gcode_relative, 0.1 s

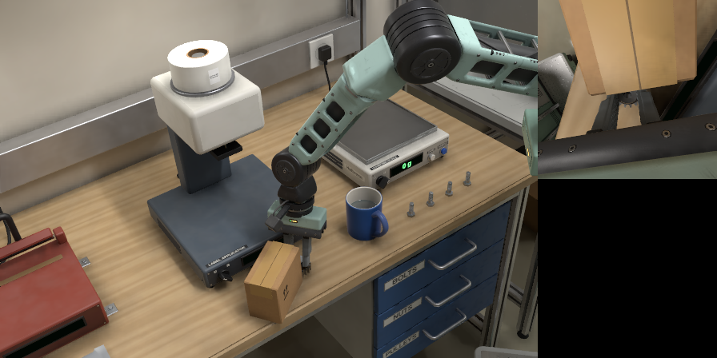R 753 72 36, 2 17 -99, 99 -14 0, 25. Camera 526 963 950, 23 -76 -60, -97 -21 -10

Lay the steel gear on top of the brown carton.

G91 G1 X-1.0 Y-3.3 Z16.2 A0.0 B0.0 C0.0 S0.0
